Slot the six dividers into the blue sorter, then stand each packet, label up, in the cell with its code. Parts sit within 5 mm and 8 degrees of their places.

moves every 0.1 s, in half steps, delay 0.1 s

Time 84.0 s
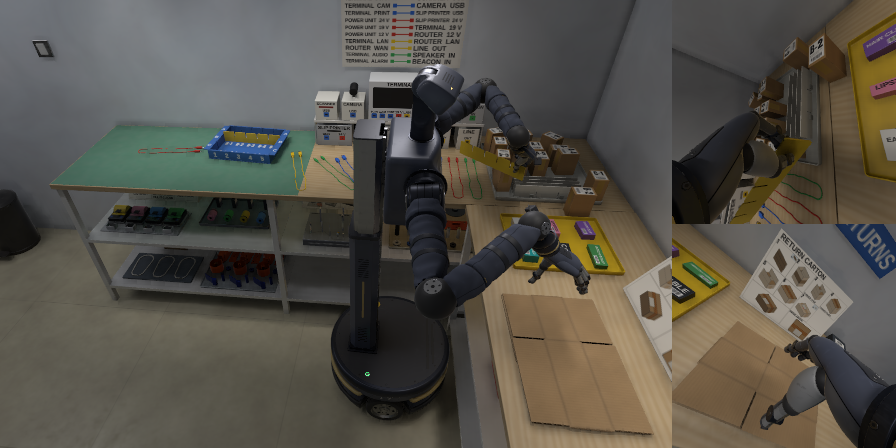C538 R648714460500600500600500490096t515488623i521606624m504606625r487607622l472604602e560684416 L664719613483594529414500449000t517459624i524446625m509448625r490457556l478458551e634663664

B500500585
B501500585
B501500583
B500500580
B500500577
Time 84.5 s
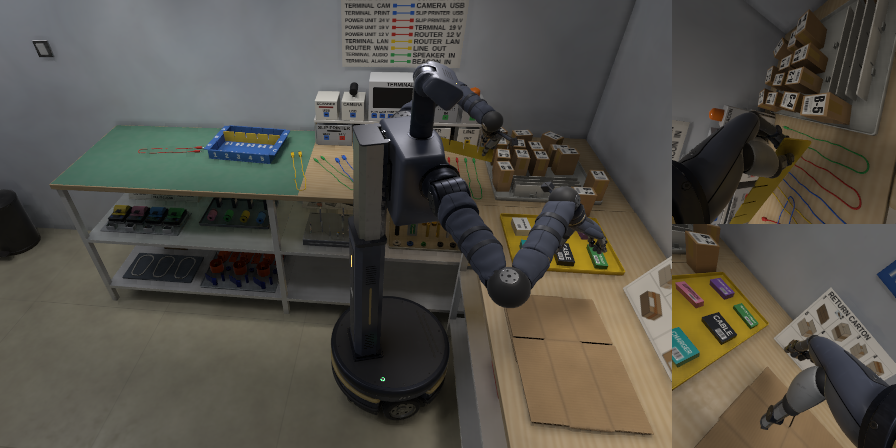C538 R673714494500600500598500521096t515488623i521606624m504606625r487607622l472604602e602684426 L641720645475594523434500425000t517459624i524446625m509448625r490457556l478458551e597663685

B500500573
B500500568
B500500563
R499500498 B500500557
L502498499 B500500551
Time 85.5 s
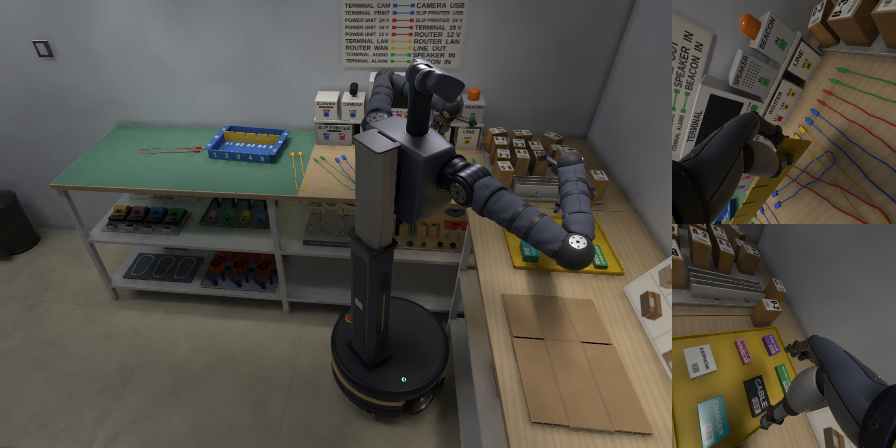C538 R687714543500600500583500555096t515488623i521606624m504606625r487607622l472604602e646686454 L602719672468594512466500406000t517459624i524446625m509448624r490457556l478458551e547663693

hold
L502500499 B492500501
R499500498 Lt500476489m496515491 B477500500
B464500499
Li498510496m497514492 B460500499
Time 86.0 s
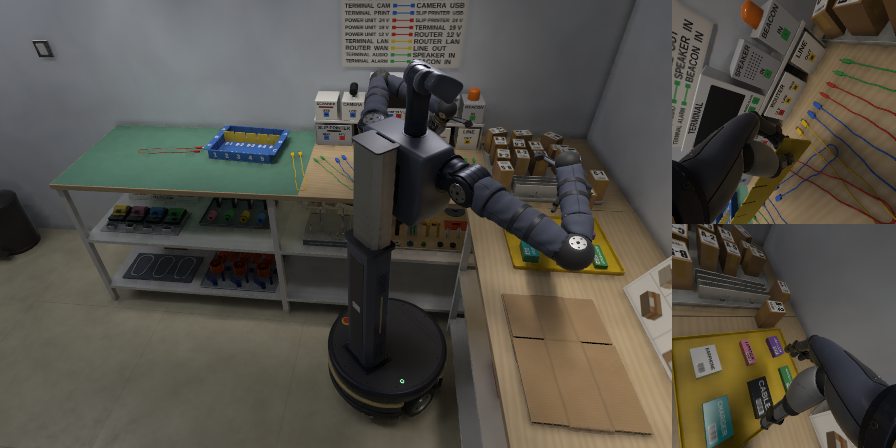C538 R681714541499600500583501556096t515488623i521606624m504606625r487607622l472604602e641687451 L595720668468594511467500406000t516459624i524446625m507448625r490457556l478458551e538663688

L491494494m498513493 B466500499
Lm499512494 B480500499
R511506507 B500500500
Li498509496m498514492 B521500501
Lm499512493 B536500501
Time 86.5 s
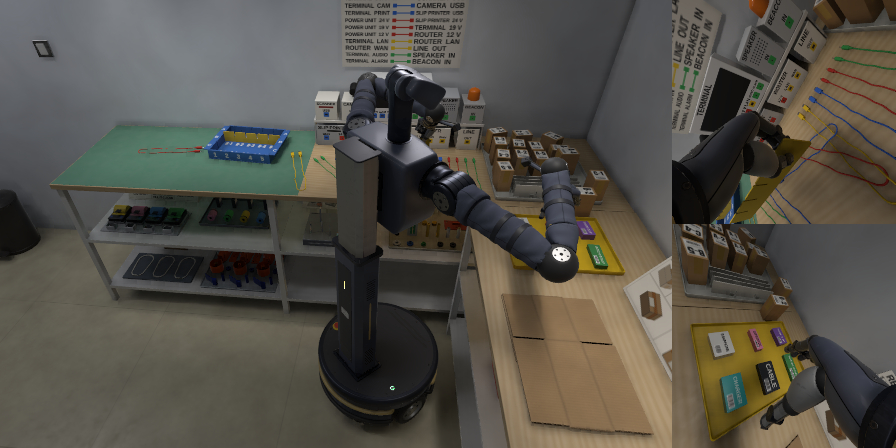C538 R675713536500600500583499556096t515488623i521606624m504606625r487607622l472604602e636688447 L589719664469594512467501406000t516459624i524446625m506448625r490457556l478458551e534663685

B541500501
B536500501
Lm502510494 B523500501
Lt501477490m502509495 B508500504
B500500511
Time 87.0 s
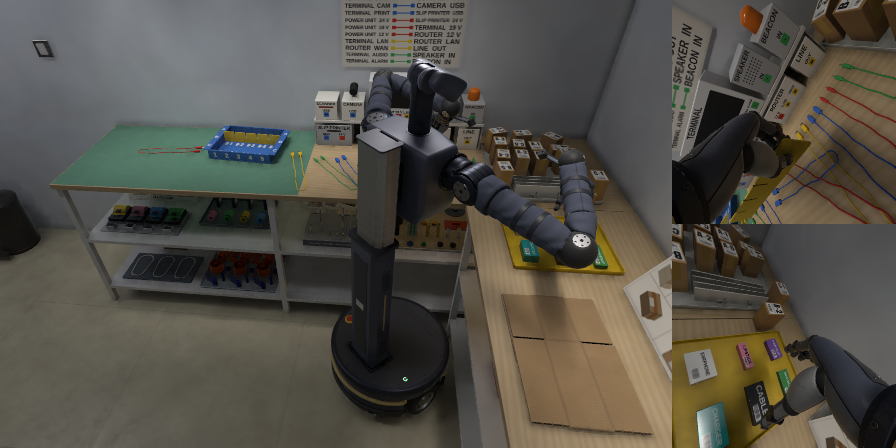C538 R689714546499600500582501557096t515488623i521606624m504606625r487607622l472604602e648687456 L602720673468594511467500405000t515459624i525446625m506447626r490457556l478458551e545663693

Lm499514492 B499500522
R499500503 B499500535
L504504507 B500500547
L500502504 B500500556
R497498502 B500500564
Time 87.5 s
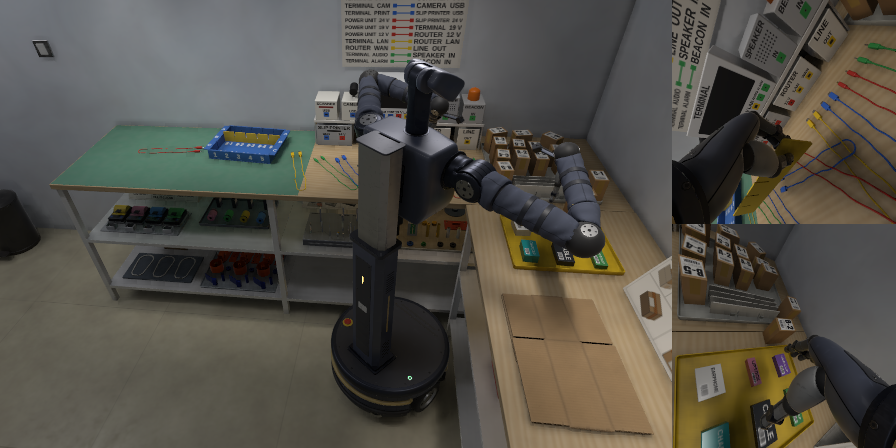C538 R688714565500600500574500567096t515488623i521606624m504606625r487607622l472604602e661687470 L585719679467594507481500402000t516459624i525446625m507447625r490457556l478458551e526663691

L495498499t500478490m498515491 B500500571
B500500576
Lm499514492 B500500579
Lm502510495 B500500579
B500500578
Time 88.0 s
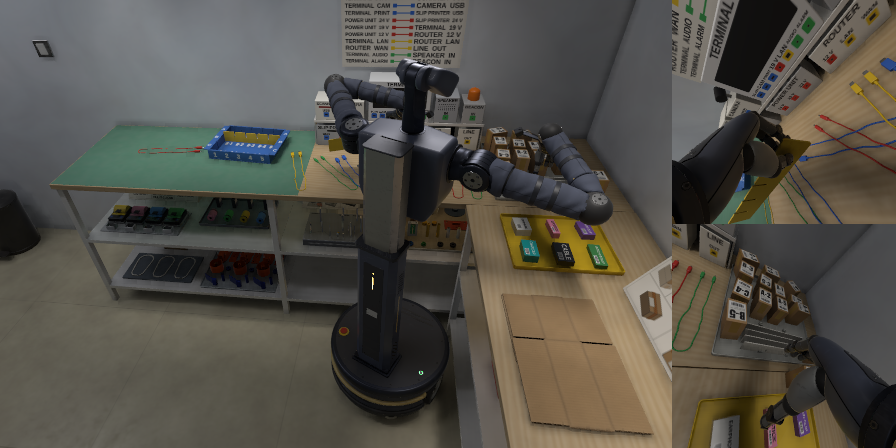C538 R680714602500600500552500585096t515488623i521606624m504606625r487607622l472604602e681685504 L549719683466594497508500400000t515459624i525446625m504447625r490457556l478458551e490663679

B500500575
Li497510496m499514492 B500500570
B500500563
B500500554
Lt499477490m496515490 B500500545
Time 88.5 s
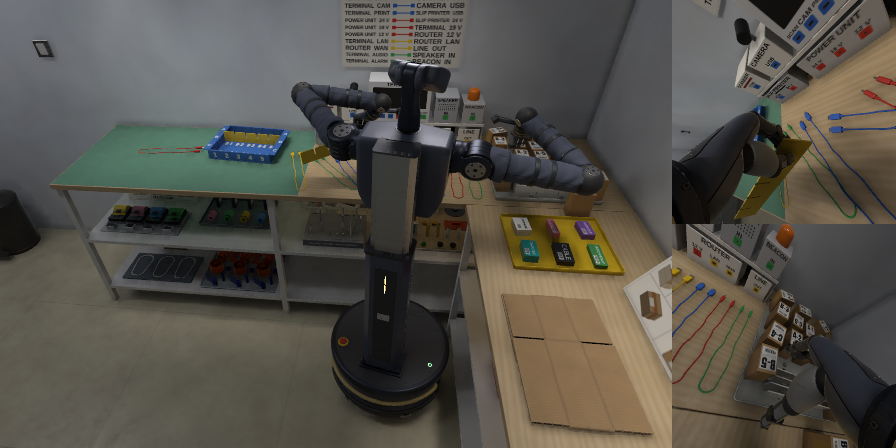C538 R665714633500600500530500595096t515488623i521606624m504606625r487607622l472604602e689685537 L518719679468594489533500405000t516459624i524446625m509448625r490457556l478458551e461663660

B500500534
R502500499 L502500499 B500500522
R503500498 Lm499512494 B500500509
R503500498 L504498500
L504498500m501510495
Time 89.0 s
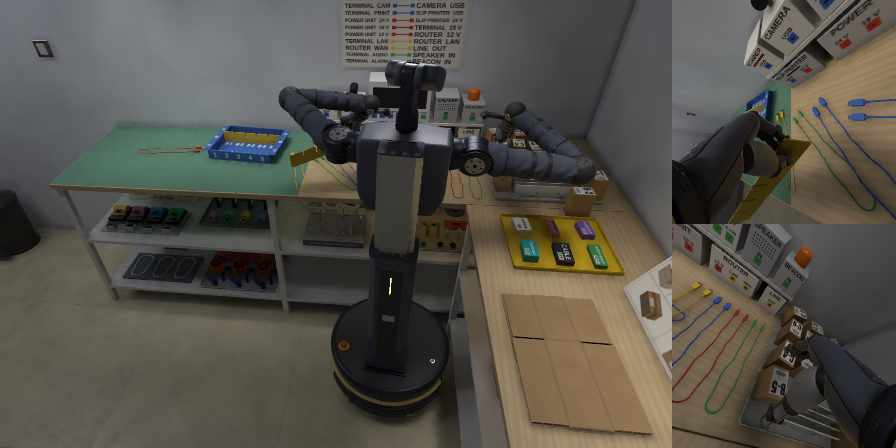C538 R659714640500600500523500597096t515488623i521606624m504606625r487607622l472604602e690687547 L509719676469594487539500408000t514459624i524446625m502448625r490457556l478458551e454663654

Lm504508496
hold
Lm501512493
Lt500478490m499515491
L500500500
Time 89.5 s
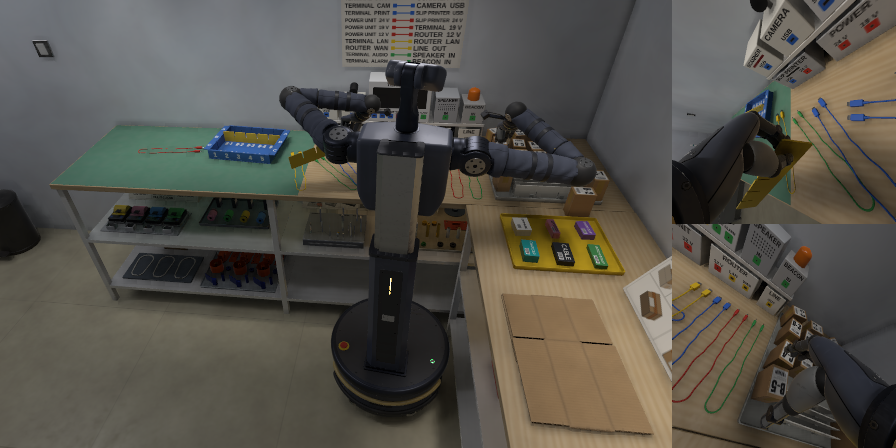C538 R659714640500600500523500597096t515488623i521606624m504606625r487607622l472604602e690687547 L510719676469594487539500408000t515459624i524446625m506446626r490457556l478458551e455663654

hold
Lm503511494
Li497511495m504509495
R507500500 L495500503
R520504502 L483502510500504500500m500513492e483494487
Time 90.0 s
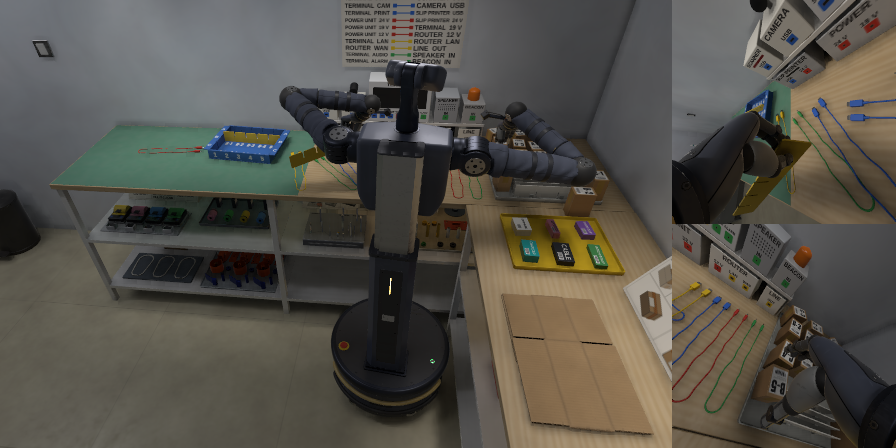C538 R660714640500600500523500597096t515488623i521606624m504606625r487607622l472604602e690688547 L509719677469594487539500408000t514459624i523447625m506446625r490457556l478458551e454663654

R540508501498502501500 L463504520501508502500e466498474
R565512503497502499500 L441506534502512503500m499515492e442506458
R584516503496502500500 L423508542502516503500e431514444
R592516505496502500500 L413508549502518503500m500513493
R596518505496502500500 L411510550502518503500m504510495
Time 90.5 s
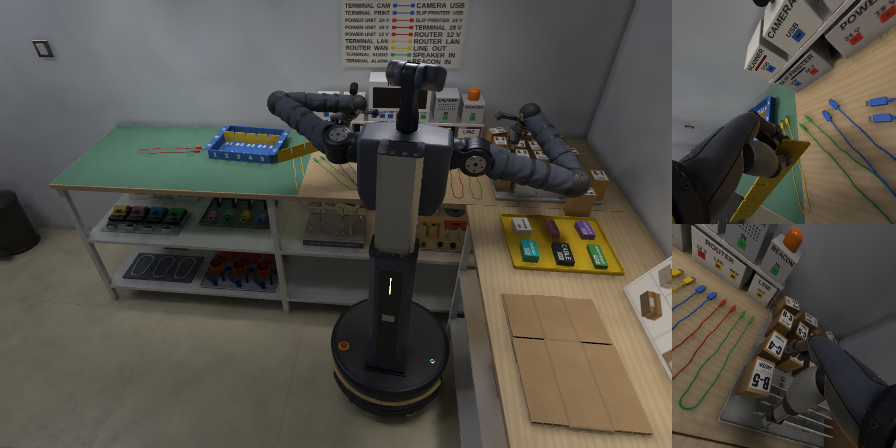C538 R677717641499600497524503597096t515488623i521606624m504606625r487607622l472604602e688698546 L493721686465593492528502404000t514459624i523446625m502448625r490457556l478458551e440665642

R598518503496502498500 L412510551502518503500
R599518505496502498500 L412510551502518503500m501512493
R597518506496502500500 L412510551502518503500m498514492
R595516506496502500500 L411510550504518502500
R592516505497502499500 L411510550504518502500m496515491
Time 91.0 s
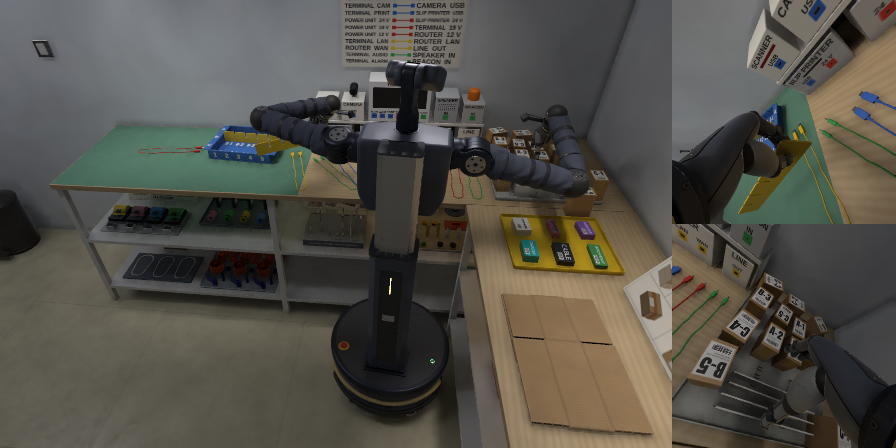C538 R703722642498600493526507596096t515488623i521606624m504606625r487607622l472604602e689696547 L469724700462593499512503401000t515459624i523447625m509448625r490457556l478458551e427673625

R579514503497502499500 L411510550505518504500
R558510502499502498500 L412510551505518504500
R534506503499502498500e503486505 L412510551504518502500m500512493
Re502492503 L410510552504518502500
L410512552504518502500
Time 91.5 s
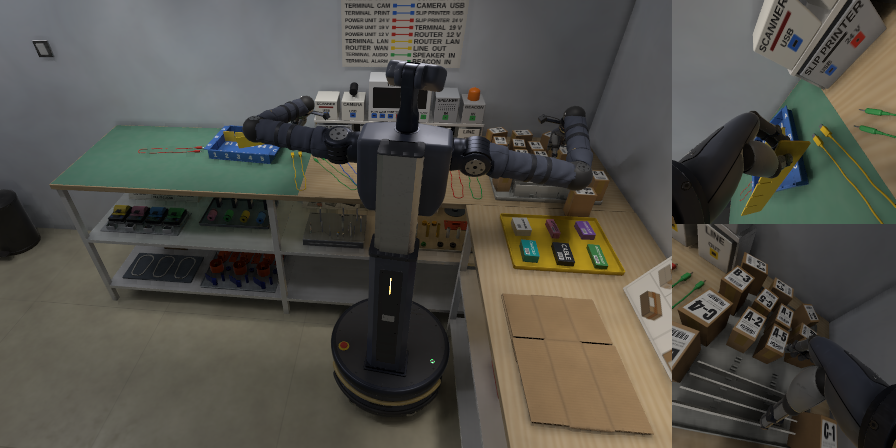C538 R717724643498600491527509596096t515488623i521606624m504606625r487607622l472604602e690691549 L445727714460591507496506400000t514459624i523447625m506447625r490457556l478458551e423676616

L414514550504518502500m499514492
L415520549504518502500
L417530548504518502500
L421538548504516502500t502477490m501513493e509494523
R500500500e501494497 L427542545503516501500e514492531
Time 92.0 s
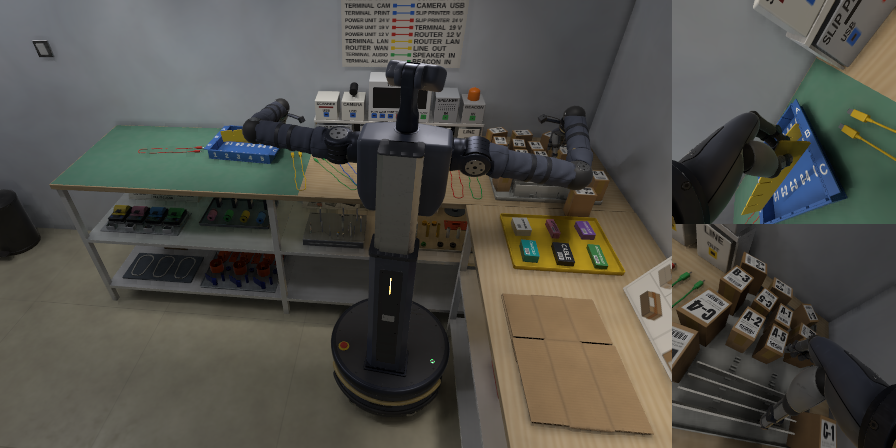C538 R717724643499600491527509596096t515488623i521606624m504606625r487607622l472604602e690691549 L423733726460590516480508402000t514459624i523447625m506447625r490457556l478458551e424677618

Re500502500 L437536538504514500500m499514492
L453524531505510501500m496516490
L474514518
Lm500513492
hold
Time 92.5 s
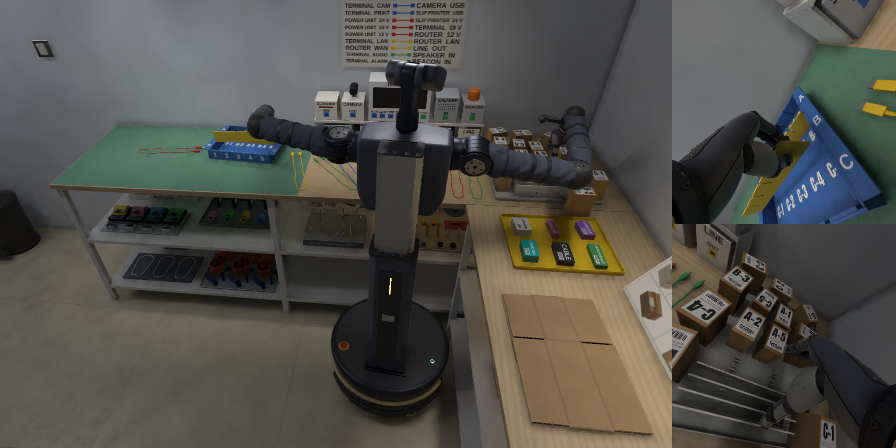C538 R717724643499600491527509596096t515488623i521606624m504606625r487607622l472604602e690691549 L412739733460590520472510404000t514460624i523447624m503448625r490457556l478458551e426676624

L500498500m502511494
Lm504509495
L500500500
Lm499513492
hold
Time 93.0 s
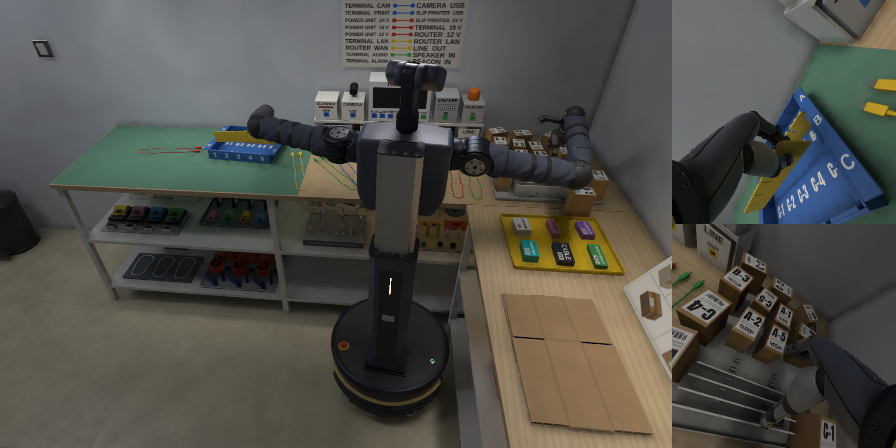C538 R717725643499600491527509596096t515488623i521606624m504606625r487607622l472604602e690691549 L412739733460589521472510404000t514459624i523447624m507447625r490457556l478458551e426676624

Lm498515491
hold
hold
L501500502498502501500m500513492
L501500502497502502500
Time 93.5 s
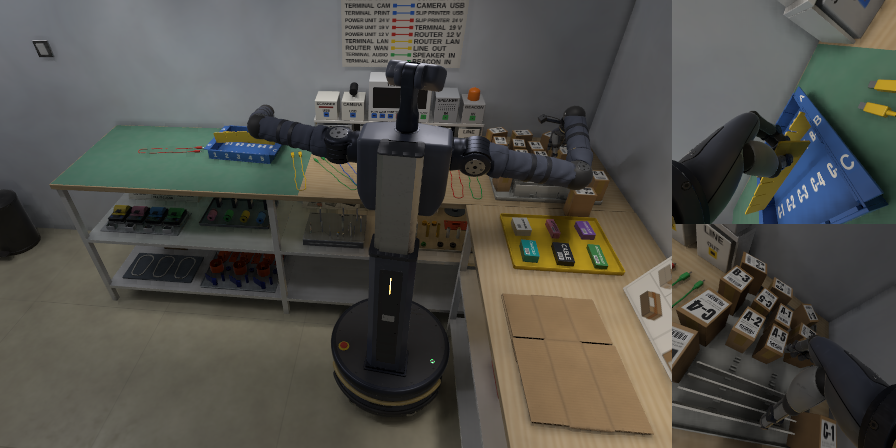C538 R717724643499600491527509596096t515488623i521606624m504606625r487607622l472604602e690691549 L412739733460590520472509404000t514460624i523447624m504448625r490457556l478458551e426676624

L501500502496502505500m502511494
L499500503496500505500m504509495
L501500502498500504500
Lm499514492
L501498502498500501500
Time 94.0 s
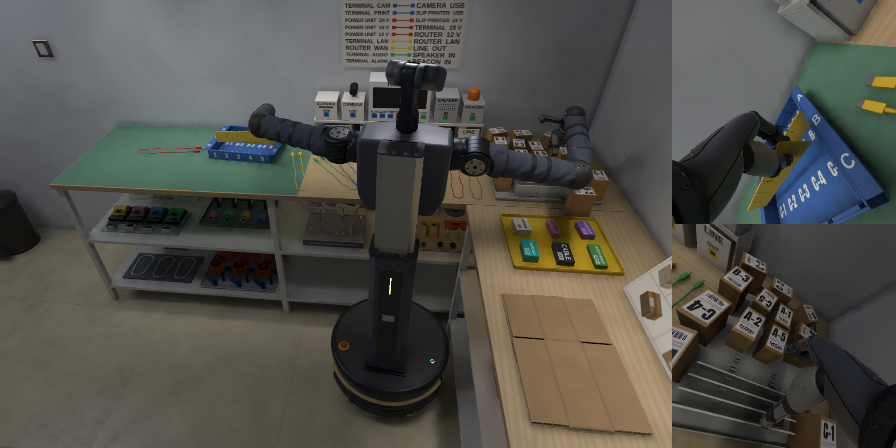C538 R717725643499600491527509596096t515488623i521606624m504606625r487607622l472604602e690691549 L412740734458589518471506404000t514460624i523447624m505447625r490457556l478458551e427676626

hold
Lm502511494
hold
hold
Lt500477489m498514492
